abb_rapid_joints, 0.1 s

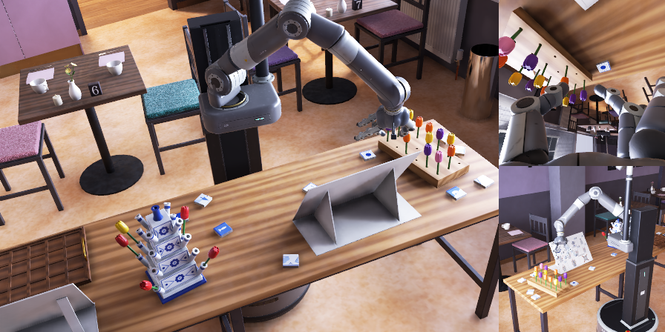R joints -46 45 16 92 8 56 140, 263 568 208, -42 23 -88, -41 -91 -4, 46, tips 0 -36 176, 30 125 156, 0 34 178, -30 119 162. Torso joints 815. Base. Camera 1730 -144 1296, -79 9 -60, 19 98 -10
MoveAbsJ [-46.2,45.4,16.1,92.4,8.2,55.6,140.3], vmax, fine, tool0;
g_MoveTo 46.0;
Set_thumb [0.0,-35.7,175.9];
Set_index [30.3,125.1,156.4];
Set_middle [0.0,33.6,178.3];
Set_ring [-30.3,118.9,162.1];
Set_torso [815.5];
Set_base [0.0,0.0,0.0];

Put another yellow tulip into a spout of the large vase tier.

MoveAbsJ [-50.6,51.6,14.9,82.0,7.6,59.8,143.8], vmax, fine, tool0;
g_MoveTo 46.3;
Set_thumb [0.0,-35.9,175.8];
Set_index [30.3,125.2,156.3];
Set_middle [0.0,33.7,178.2];
Set_ring [-30.3,124.4,156.5];
